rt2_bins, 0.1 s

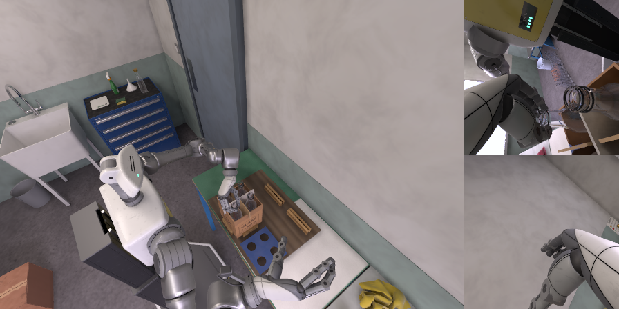R 342 -521 578, 98 21 1, 20 -94 27, 104, tips 9 -10 133, 25 112 135, 7 113 135, -11 113 131. L 378 -162 272, 9 -58 -81, 99 16 0, 24, tips 15 -30 133, 24 -72 135, 6 -69 136, -12 -65 132. Base. Camera 126 -576 1135, 38 57 -73, 78 -62 -8

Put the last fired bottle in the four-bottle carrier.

0 128 128 128 128 128 128 0 128 128 128 128 128 128 128 128 128 128 128 128 128 128 126 128 128 128 233 128 128 128 128 128 128 128 128 128 128 128 128 128 128 128
